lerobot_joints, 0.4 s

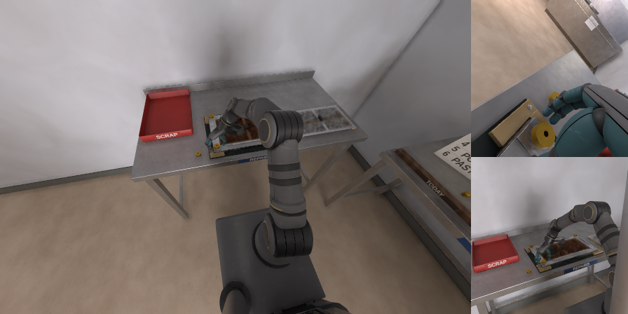R joints 7 42 16 81 30 64 -108, 510 134 38, 0 0 -100, -14 99 0, 52, tips 12 5 104, 20 70 106, 6 69 106. Torso joints 523. Base. Head -12 54. Camera 12 144 630, 57 -12 -81, -20 -98 0
{"j1.pos": 7.3, "j2.pos": 42.3, "j3.pos": 15.8, "j4.pos": 81.0, "j5.pos": 29.7, "j6.pos": 63.5, "j7.pos": -107.9, "grip.pos": 64, "thumb_x.pos": 11.8, "thumb_y.pos": 5.1, "thumb_z.pos": 104.1, "index_x.pos": 20.0, "index_y.pos": 69.6, "index_z.pos": 105.5, "middle_x.pos": 5.6, "middle_y.pos": 69.0, "middle_z.pos": 105.6, "t1.pos": 523.1, "forward.pos": 0.0, "left.pos": 0.0, "turn_left.pos": 0.0, "pan.pos": -11.6, "tilt.pos": 54.4}

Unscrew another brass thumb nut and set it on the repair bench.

{"j1.pos": 7.4, "j2.pos": 41.1, "j3.pos": 15.5, "j4.pos": 82.9, "j5.pos": 30.9, "j6.pos": 61.1, "j7.pos": -106.2, "grip.pos": 53, "thumb_x.pos": 13.0, "thumb_y.pos": 12.8, "thumb_z.pos": 104.3, "index_x.pos": 20.0, "index_y.pos": 64.6, "index_z.pos": 105.5, "middle_x.pos": 5.6, "middle_y.pos": 64.0, "middle_z.pos": 105.5, "t1.pos": 523.1, "forward.pos": -0.1, "left.pos": 0.1, "turn_left.pos": 0.0, "pan.pos": -11.7, "tilt.pos": 54.4}
